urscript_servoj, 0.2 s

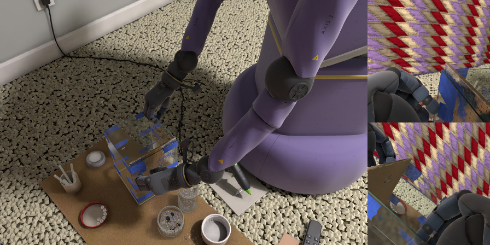R joints 53 -18 -81 25 -45 -19 91, 533 130 244, 16 11 -98, 79 58 19, 0, tips 16 32 104, 26 44 105, 7 44 105. L joints 30 8 8 33 -38 27 92, 548 309 201, 46 -56 -69, -79 -61 -3, 17, tips 17 -24 105, 26 -57 107, 7 -57 107. Torso joints 16. Camera 458 747 942, -1 -65 -76, -100 2 0
servoj([0.9201, -0.3069, -1.4094, 0.4387, -0.7903, -0.3292, 1.5842]) # right
rq_move(255) # right
set_thumb([0.016, 0.032, 0.104]) # right
set_index([0.026, 0.044, 0.105]) # right
set_middle([0.007, 0.044, 0.105]) # right
servoj([0.5267, 0.1395, 0.1461, 0.5746, -0.6571, 0.4660, 1.6080]) # left
rq_move(202) # left
set_thumb([0.017, -0.024, 0.105]) # left
set_index([0.026, -0.057, 0.107]) # left
set_middle([0.007, -0.057, 0.107]) # left
set_torso([0.016])

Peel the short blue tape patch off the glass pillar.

servoj([0.9116, -0.3007, -1.4133, 0.4323, -0.8154, -0.3263, 1.6088]) # right
set_thumb([0.020, 0.057, 0.092]) # right
set_index([0.026, 0.027, 0.095]) # right
set_middle([0.007, 0.036, 0.101]) # right
servoj([0.5387, 0.1402, 0.1448, 0.5591, -0.6574, 0.4727, 1.6048]) # left
rq_move(206) # left
set_thumb([0.016, -0.025, 0.105]) # left
set_index([0.026, -0.055, 0.107]) # left
set_middle([0.007, -0.056, 0.106]) # left
